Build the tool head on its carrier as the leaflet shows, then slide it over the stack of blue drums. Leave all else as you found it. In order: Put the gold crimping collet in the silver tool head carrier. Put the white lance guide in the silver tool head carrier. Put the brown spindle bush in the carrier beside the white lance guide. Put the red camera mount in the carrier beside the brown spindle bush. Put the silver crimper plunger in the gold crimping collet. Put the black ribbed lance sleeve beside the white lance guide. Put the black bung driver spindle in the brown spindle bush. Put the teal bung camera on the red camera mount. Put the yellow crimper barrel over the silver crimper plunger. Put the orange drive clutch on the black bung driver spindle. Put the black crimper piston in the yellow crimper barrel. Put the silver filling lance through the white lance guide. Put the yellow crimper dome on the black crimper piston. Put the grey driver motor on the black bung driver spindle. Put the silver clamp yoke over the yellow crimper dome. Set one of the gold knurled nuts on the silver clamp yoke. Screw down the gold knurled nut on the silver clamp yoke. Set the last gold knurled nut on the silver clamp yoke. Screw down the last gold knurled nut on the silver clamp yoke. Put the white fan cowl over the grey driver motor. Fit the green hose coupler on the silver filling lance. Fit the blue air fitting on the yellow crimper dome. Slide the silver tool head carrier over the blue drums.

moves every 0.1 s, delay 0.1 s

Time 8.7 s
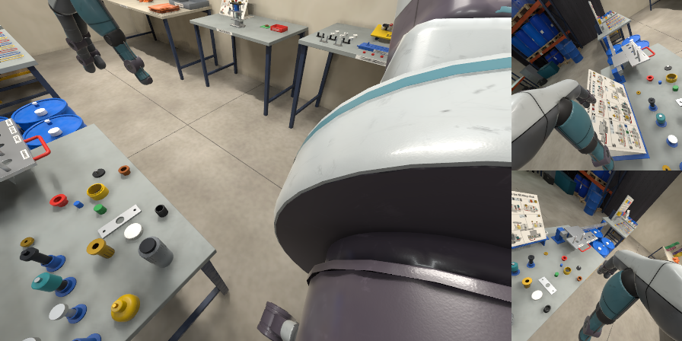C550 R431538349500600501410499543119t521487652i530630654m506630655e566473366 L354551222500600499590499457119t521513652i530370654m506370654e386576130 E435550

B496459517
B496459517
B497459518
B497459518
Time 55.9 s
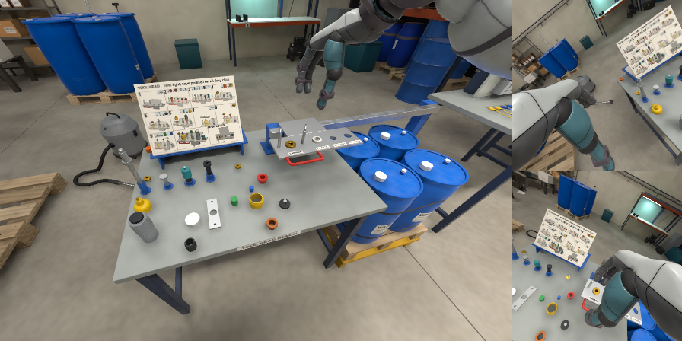C544 R535548367486599498474499597068t521514653i534602654m509602654e650531298 L337554316500600500525500403119t521514652i530370654m506370654e333554192 E486544

R496550496
R494552492500500498500e504511496
R492552489500500498500
R489551487501500498500
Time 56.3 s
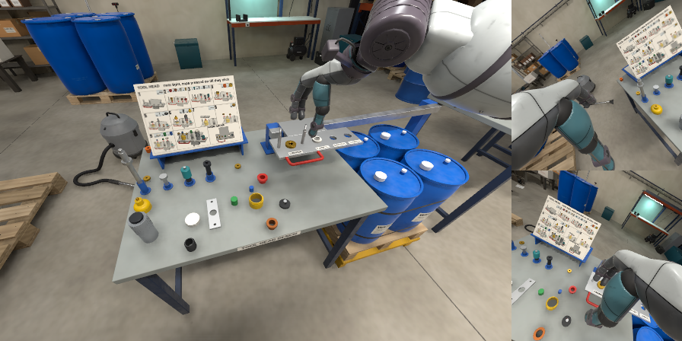C544 R533567365489599498474499596068t521514653i534602654m509602654e651536296 L337554316500600500524500403119t521514652i530370654m506370654e333554192 E486544

R488552486501500498500
R488551486500500498500
R488550485500500498500e495512507
R488550484500500498500
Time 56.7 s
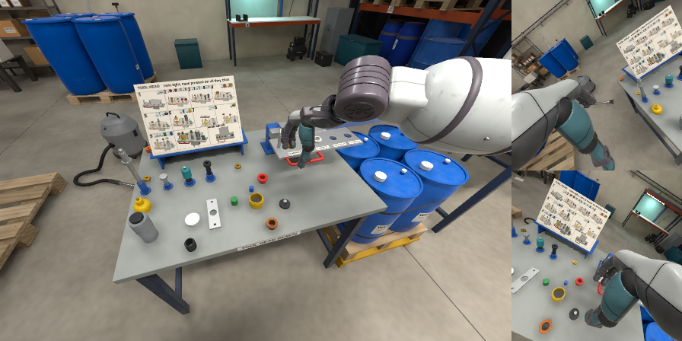C544 R528589360492600499474499596068t521514653i534602654m509602654e650542298 L337554316500600500525500403119t521514652i530370654m506370654e333554192 E486544

R487549483501500498500
R487550483501500498500
R487550483500500498500
R487550483500500498500e486521512
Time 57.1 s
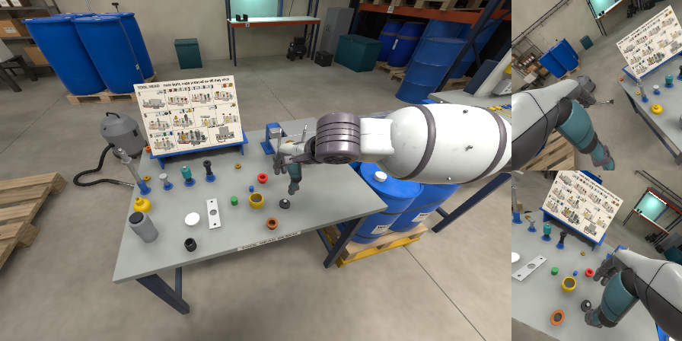C544 R522613352496600499474499596068t521514653i534602654m509602654e645552304 L337553316500600500525500403119t521514652i530370654m506370654e333554192 E486544

R487549484501500498500e485522512
R487548484501500498500e484523512
R489544485500500498500
R491536489
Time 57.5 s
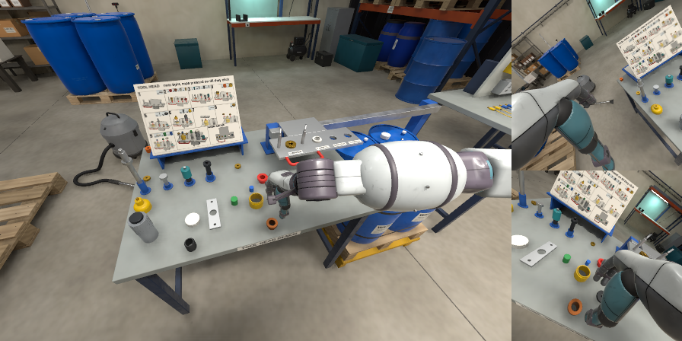C544 R517632346498600500474500597068t521514653i534602654m509602654e640559308 L337554316500600500525500403119t521514652i530370654m506370654e333554192 E486544

R495525493500500499500
R497514496
R499506499
hold
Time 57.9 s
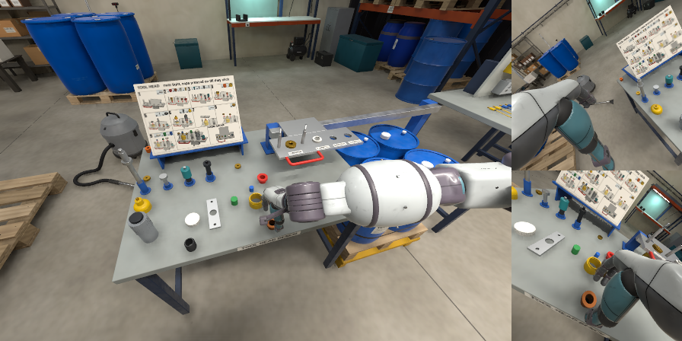C544 R515644342500600500474500596068t521514653i534602654m509602654e636566309 L337553316500600500525500403119t521514652i530370654m506370654e333554192 E486544

hold
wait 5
R501500501
hold
hold
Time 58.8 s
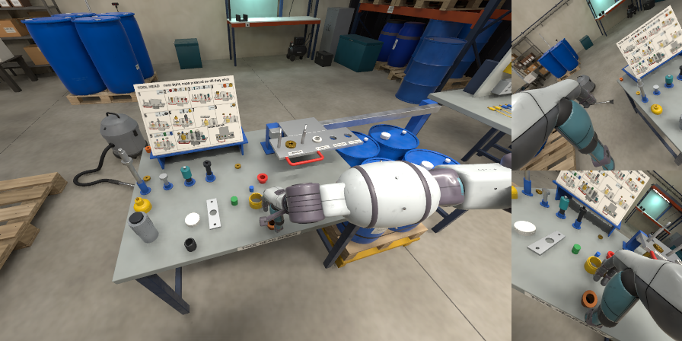C544 R515644342500600500474500596068t521514653i534602654m509602654e636566309 L337553316500600500525500403119t521514652i530370654m506370654e333554192 E486544

hold
R500510501t500505500i500496500m500497500
R500519501t500506500i500495500m500495500
R500522501t500506500i500495500e497507501
R499517501t500504500i500495500m500495500
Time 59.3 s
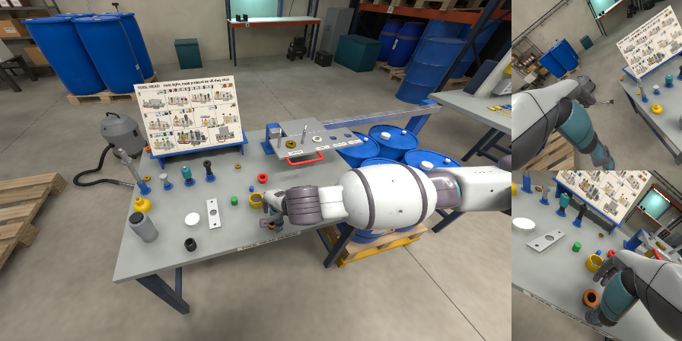C544 R515648343500600500474500597061t521517653i534598654m509599654e636568309 L337553316500600500525500403119t521514652i530370654m506370654e333554192 E486544

R499510500t500504500i500495500m500495500
R500503499i500495500m500495500
Rt500504500i500496500m500496500
Rt500504500i500496500m500496500
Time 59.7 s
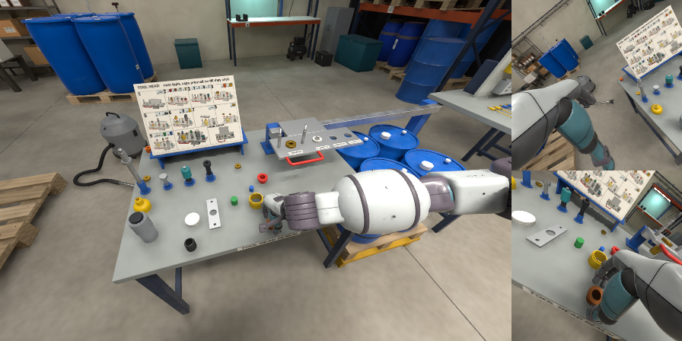C544 R515653343500600500474500596049t521522653i534592654m509592654e635570309 L337553316500600500525500403119t521514652i530370654m506370654e333554192 E486544

Rt500504500i500496500m500496500
Rt500504500i500496500m500496500
Rt500504500i500496500m500496500
Rt500499500i500496500m500496500
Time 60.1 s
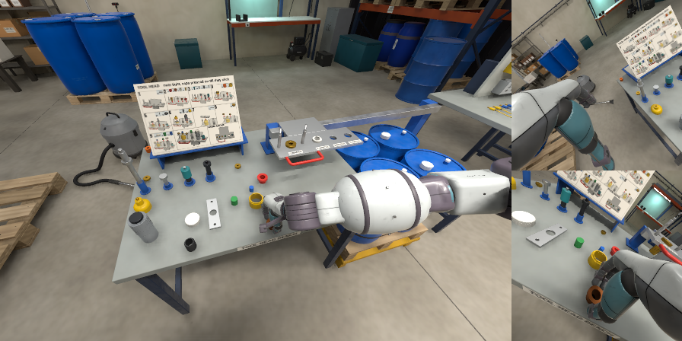C544 R515653343500600500474500596040t521527653i534587654m509587654e635570309 L337553316500600500525500403119t521514652i530370654m506370654e333554192 E486544

Ri500496500m500496500
Ri500501500m501496500
Rm501496500
Rt500503500i499500500m501500500
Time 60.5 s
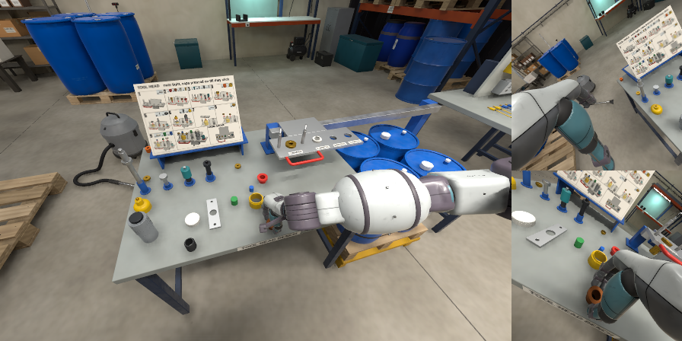C544 R515653343500600500474500596038t521525653i534585654m509583654e635570309 L337553316500600500525500403119t521514652i530370654m506370654e333554192 E486544

Rt501510499i499495500m499497499
Rt501512498i499494499
R500494500i500495499m499495498
R500487500t501511498i500494499m500494498
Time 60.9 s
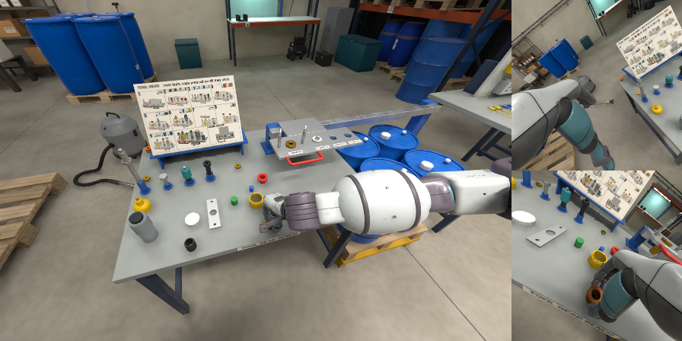C544 R515653343500600500474500596035t522528653i533584655m509583654e635570309 L337553316500600500525500403119t521514652i530370654m506370654e333554192 E486544

R500480500t501513497i499492498
R500477500t501514497m500494498
R500483500t501516496i498491497m500493497
Rt501518496i499490497m500492497
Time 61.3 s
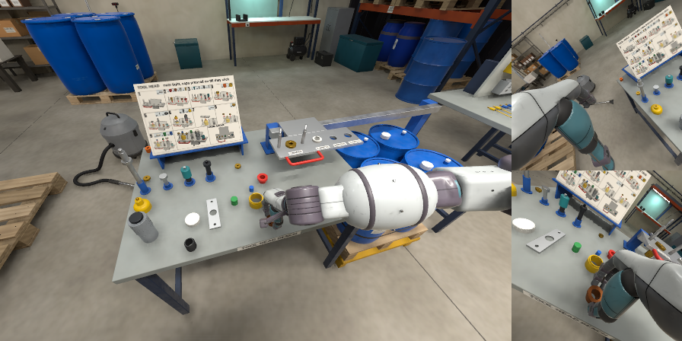C544 R515645343500600500474500596033t522529653i534583655m509582654e636567309 L337553316500600500525500403119t521514652i530370654m506370654e333554192 E486544

Rt501519496
R500500501m500492497
hold
R501491501
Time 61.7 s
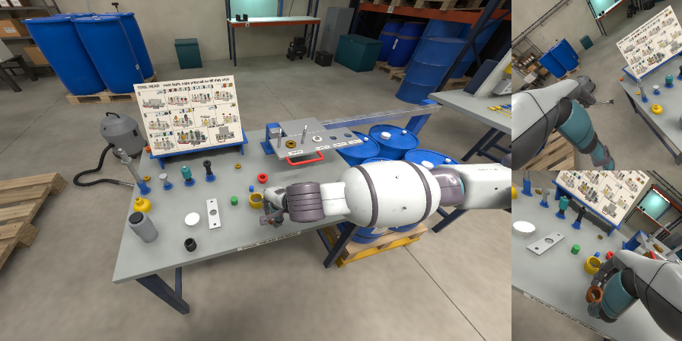C544 R515644343500600500474500596033t521529653i534583654m509582654e636566309 L337553316500600500525500403119t521514652i530370654m506370654e333554192 E486544

R502481502e503488500
R507470507e509481497
R513463514e514476493
R521462520e519475487
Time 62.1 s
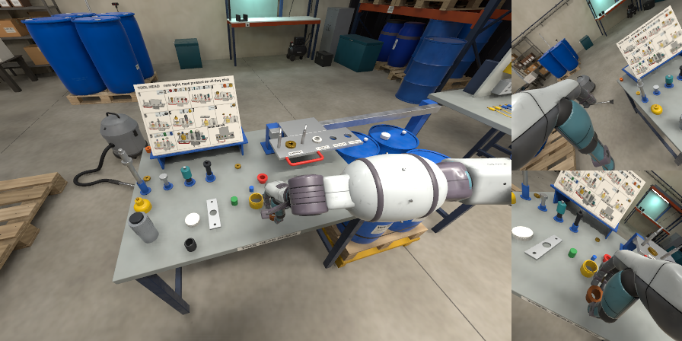C544 R516637344500600500474500597033t521529653i534583654m509582654e638562309 L337554316500600500525500403119t521514652i530370654m506370654e333554192 E486544

R526464526e520476483
R530469530e521479480
R532472532e520481479
R534477534e519484479
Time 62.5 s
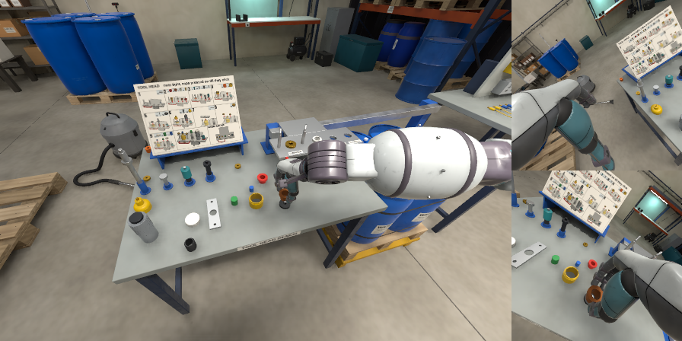C544 R529620357500600500474500596033t521529653i534583654m509582654e648550300 L337553316500600500524500403119t521514652i530370654m506370654e333554192 E486544

R534479535e516487481
R533481536e512489485
R533483537
R533486538501500500500t503519495i498490497
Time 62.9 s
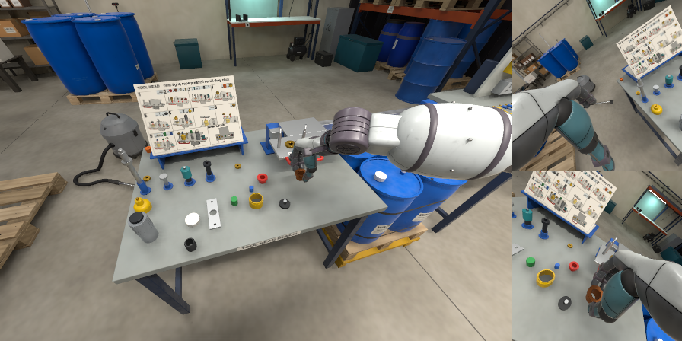C544 R541612370500600499474501596033t521529653i534583654m509582654e653546294 L337554316500600500525500403119t521514652i530370654m506370654e333554192 E486544

R533488539
R533490540
R533492541
R532494542e498496503
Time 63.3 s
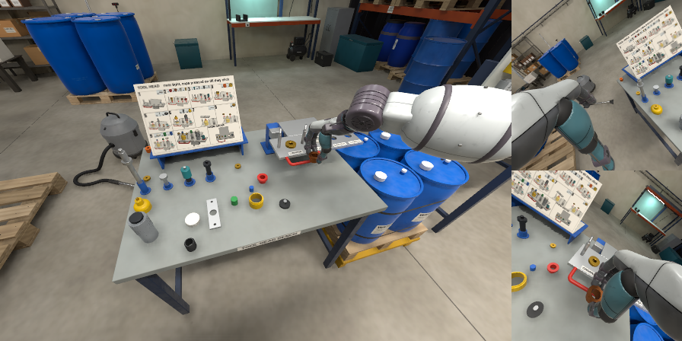C544 R556607386500600500473500596033t521529653i534583654m509582654e655544291 L337553316500600500525500403119t521514652i530370654m506370654e333554192 E486544

R531496542e496496506
R530497543
R531499543
R530500543
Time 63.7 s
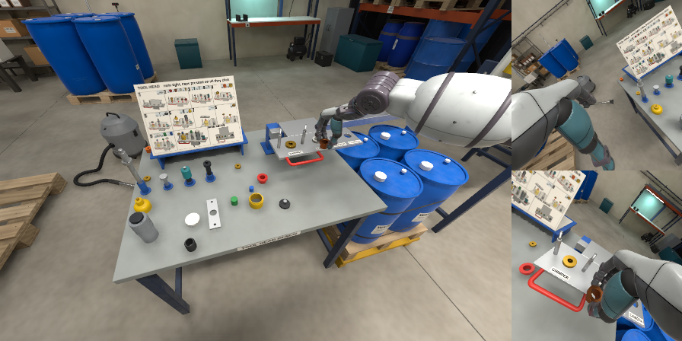C544 R570606404500600499473501596033t522529653i534583654m509582654e653544293 L337554317500600500525500403119t521514652i530370654m506370654e333554192 E486544

R530500542
R527501539
R524501534e490499513
R517502524
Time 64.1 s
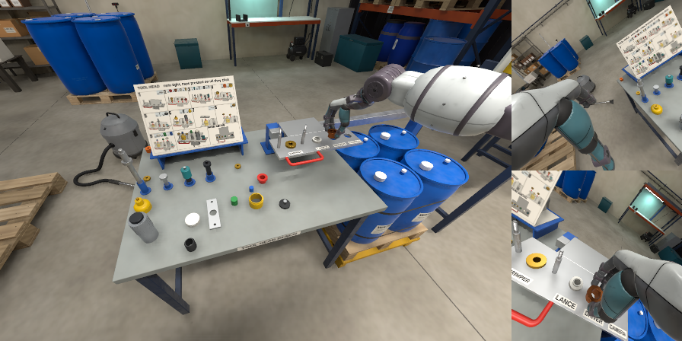C544 R582606422500600499473501596033t522529653i534583654m509582654e649545299 L337554316500600500525500403119t521514652i530370654m506370654e333554192 E486544

R509503514
R504503505
R501501501
hold
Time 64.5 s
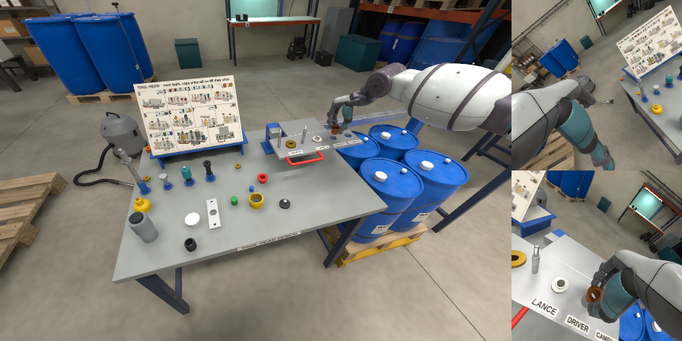C544 R587607429500600499473501596033t522529653i534583654m509582654e646545302 L337553316500600500525500403119t521514652i530370654m506370654e333554192 E486544

hold
hold
R499507499
R499514498499500501500
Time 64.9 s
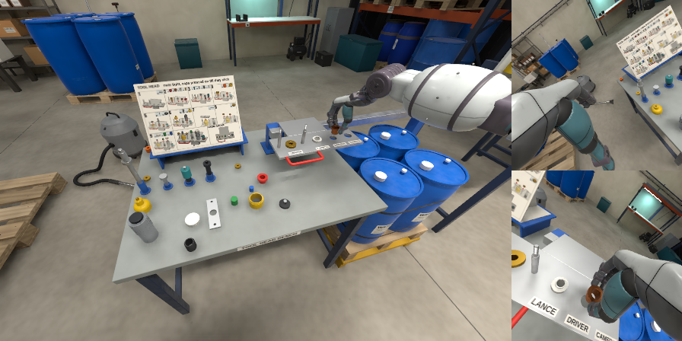C544 R587607429500600500474500596033t522529653i534583654m509582654e647545302 L337553316500600500525500403119t521514652i530370654m506370654e333554192 E486544

R500516498
R500512500
R500510500
R500508500
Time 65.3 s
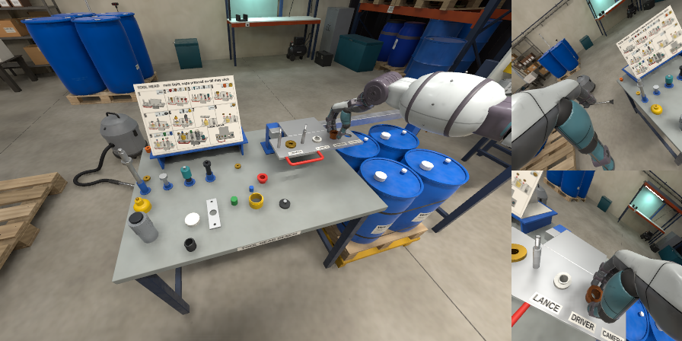C544 R587613429499600499474501596033t521529653i534583654m509581654e646547302 L337553316500600500525500403119t521514652i530370654m506370654e333554192 E486544

R499506499
hold
hold
hold
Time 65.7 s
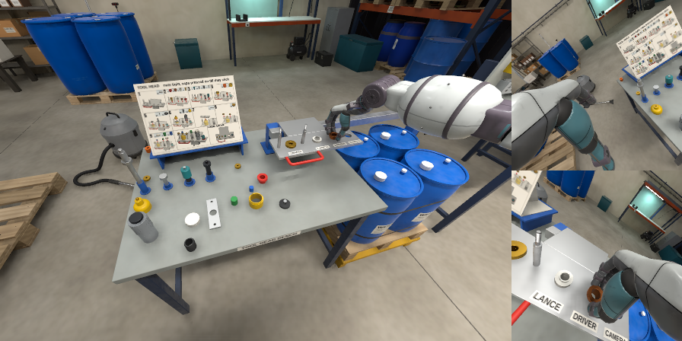C544 R587615429499600499474501596033t521529653i534583654m509581654e646547302 L337553316500600500525500403119t521514652i530370654m506370654e333554192 E486544

hold
R500501500t502514497i498492498m500494498
R500502500t501505499i499497499m500498499
Rt500499500i500501500m500501500
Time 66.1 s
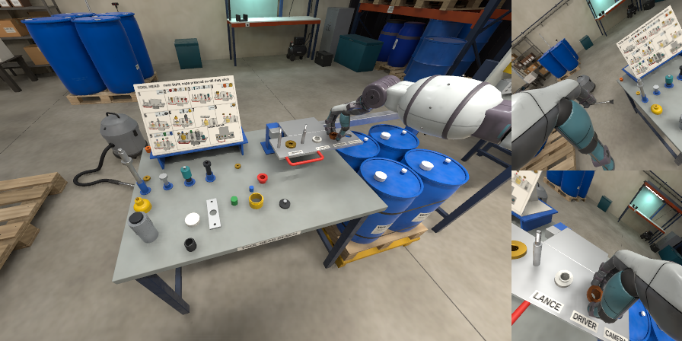C544 R587616429499600499474501596033t521529653i534583654m509581654e646548303 L337553316500600500525500403119t521514652i530370654m506370654e333554192 E486544

hold
Ri500501500m500501500
R500499500t500499500i500501500m500501500
R500495500t500497500i500503500m500503500
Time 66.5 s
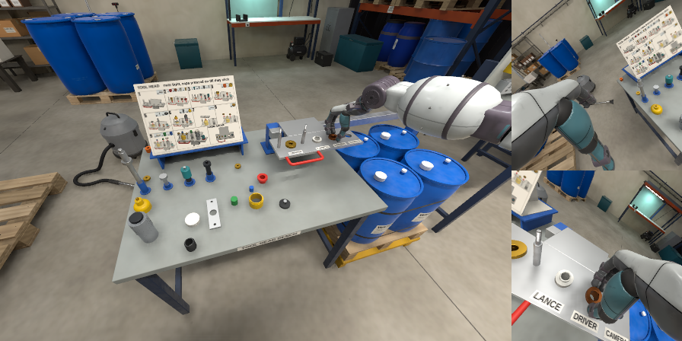C544 R587616429499600499474501596036t521528653i534585654m509583654e646548303 L337553316500600500525500403119t521514652i530370654m506370654e333554192 E486544

R499489500t500494500i500507500m500509500
R496477499t500491500i500510500m500512500
R490468497500500499500t500490500i500512500m500513500e500488501
R478464493t500489500i500512500m500512500
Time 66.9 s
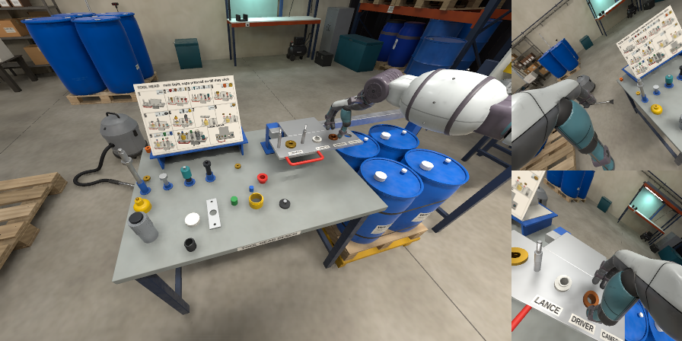C544 R586609428499600499474501596053t521520653i534594654m509594654e646547302 L337553316500600500525500403119t521514652i530370654m506370654e333554192 E486544

R466464490500500499500i500509500m500509500
R457470488
R453477488500500499500
R451483487e487493515
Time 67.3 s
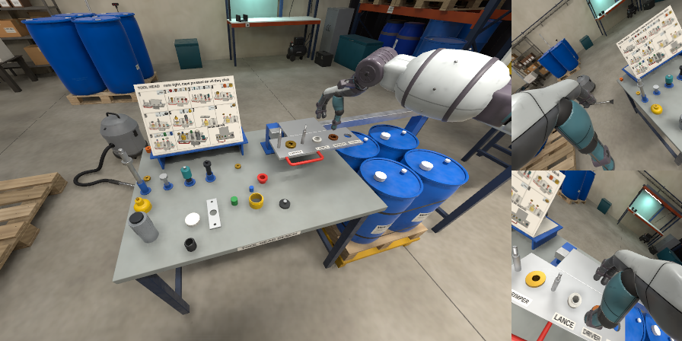C544 R571595424501600500474500597073t521511653i534604654m509604654e645542305 L337554316500600500525500403119t521514652i530370654m506370654e333554192 E486544

R449485485500500499500e486492515
R449488483m500500501e484494516
R448489482500500499500e482497517
R450494481e481497518
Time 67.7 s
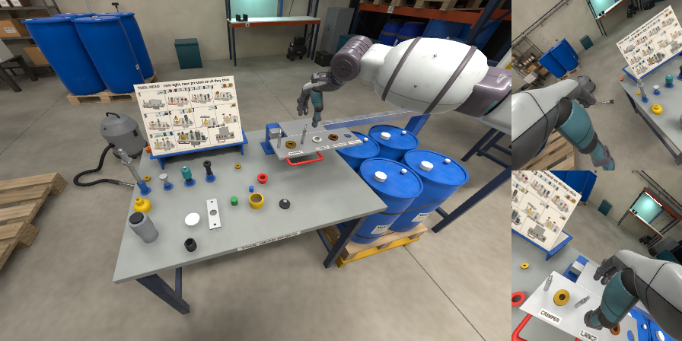C544 R546589417502600501474500597073t521511653i534604654m509605655e637540313 L337554317500600500525500403119t521514652i530370654m506370654e333555192 E486544

R450496480e479497519
R450500479500499499500e479499518
R450504479e476500519
R456518481500500499500e478505517
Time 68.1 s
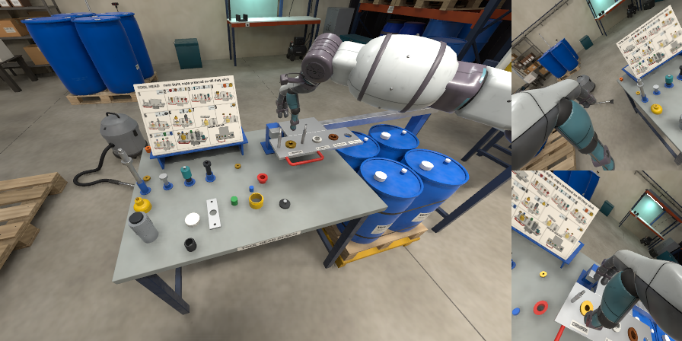C544 R527587409503600501474500596073t521511653i534604654m509605655e631539318 L337554316500600500525500403119t521514652i530370654m506370654e333554192 E486544

R463531483e479511515
R472543487500500499500e484517511
R479548491e487519508
R486553493e490522505
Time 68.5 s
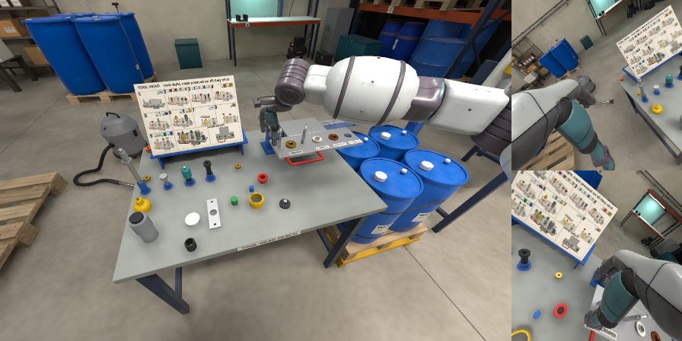C544 R513602403505600501474500597073t521511653i534605654m509604655e622543325 L337553316500600500525500403119t521514652i530370654m506370654e333554192 E486544

R489553495e490522504
R493554496501500499500e491523503
R495554497e491524502
R496550498e492523501
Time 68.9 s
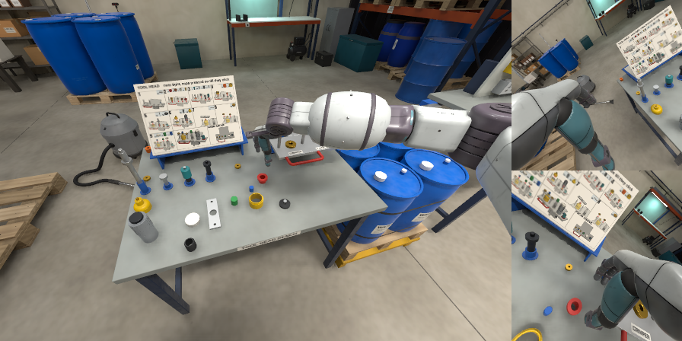C544 R508625401506600501474500597073t521511653i534605654m509604655e617552327 L337553316500600500525500403119t521514652i530370654m506370654e333554192 E486544

R498545499e494520500
R500534499
R500520500501500500500
R500509500
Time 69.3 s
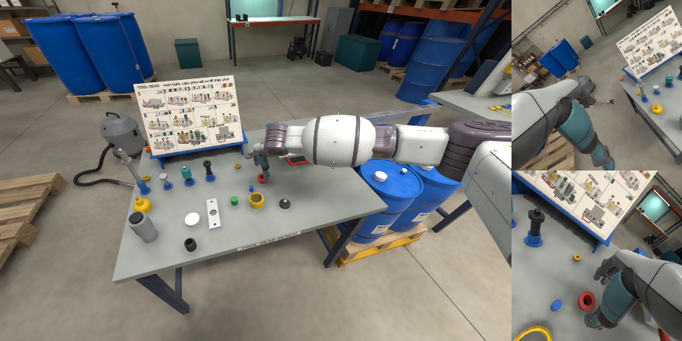C544 R507642400506600501474500597073t521511653i534605654m509604655e615561327 L337553316500600500525500403119t521514652i530370654m506370654e333554192 E486544

hold
hold
hold
hold
R501510500t500505501i500496501m500496500
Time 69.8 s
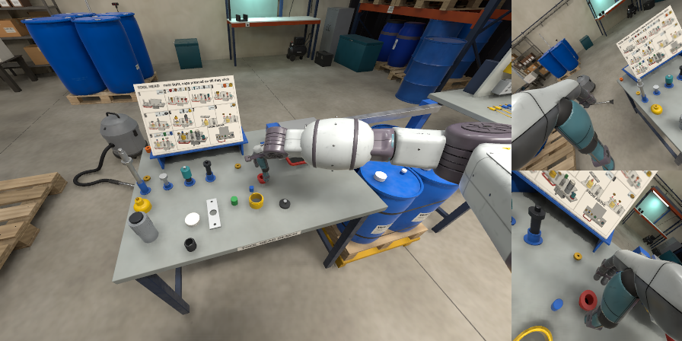C544 R507643400506600502474500597073t521511653i534605654m509604655e614562327 L337553316500600500525500403119t521514652i530370654m506370654e333554192 E486544

R501520499t500506501i500494501m500495500
R501523499t500505500m500495500
R500518500t500503500i500495500m500495500
R500510500t500503500i500495500m500494500e497502501
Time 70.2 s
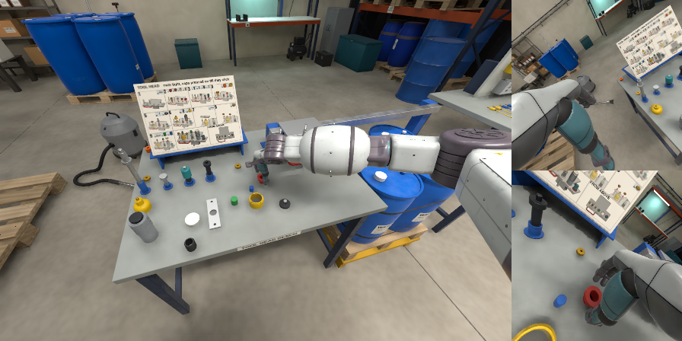C544 R508651400506600502474500597061t521517653i534598655m509599655e613566326 L337553316500600500525500403119t521514652i530370654m506370654e333554192 E486544

Rt500503500i500494500m500494500
Rt500504500i500494500m500494500
Rt500504500i500494500m500494500
Rt500504500i500493500m500494500
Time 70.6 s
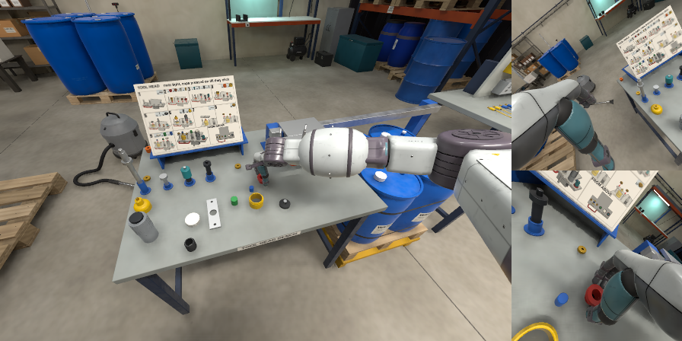C544 R508652400507600502474500597051t521520653i534592655m509592655e613566327 L337553316500600500525500403119t521514652i530370654m506370654e333554192 E486544

R500500500t500505500i500493500m500494500
Rt500505500i500493500m500494500
Rt500500499i500498500m500494500
Rt500504499i499496499m500498499
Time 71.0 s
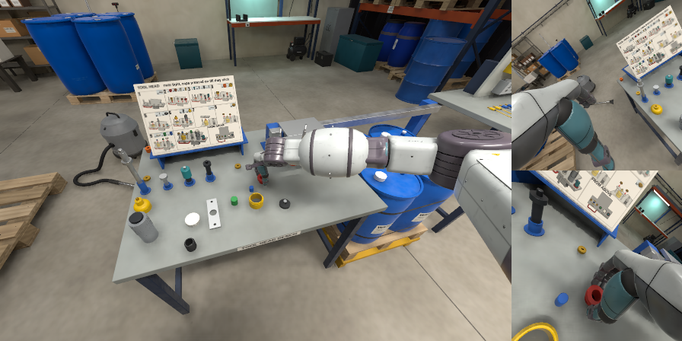C544 R508652400506600502474500597042t521523654i534585655m509585655e613566327 L337553316500600500525500403119t521514652i530370654m506370654e333554192 E486544

Rt501513498i499493498m500496498
Rt502522496i499490497m500494497
Rm500493497
Ri499489497m500492497
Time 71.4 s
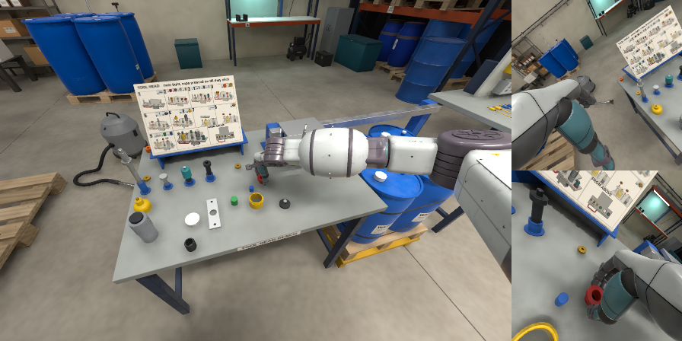C544 R508652400506600502474500597039t521524653i534584655m509584654e613566327 L337553316500600500525500403119t521514652i530370654m506370654e333554192 E486544

hold
R500493500
R500486500
R500480500
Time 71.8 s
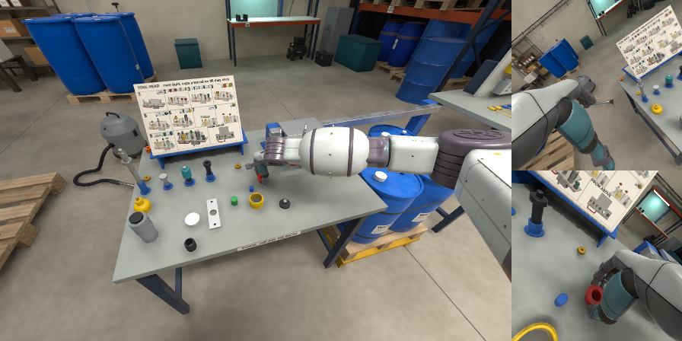C544 R508650400506600502474500597039t521524653i535584655m509584654e613566327 L337553316500600500525500403119t521514652i530370654m506370654e333554192 E486544

R500479499
R500485500
hold
hold
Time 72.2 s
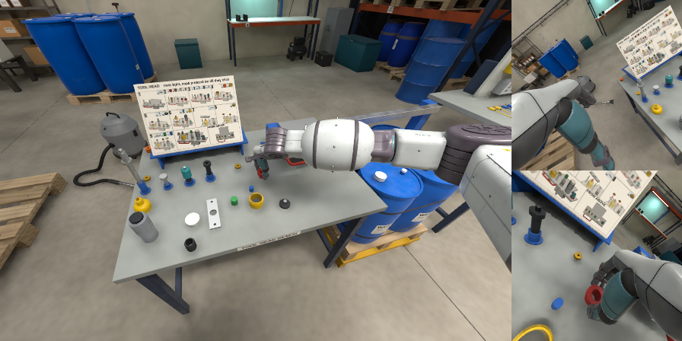C544 R508643400506600502474500597039t521524653i535584655m509584654e615563327 L337553316500600500525500403119t521514652i530370654m506370654e333554192 E486544

hold
R500492500
R500483500e502489501
R501470500e504483501
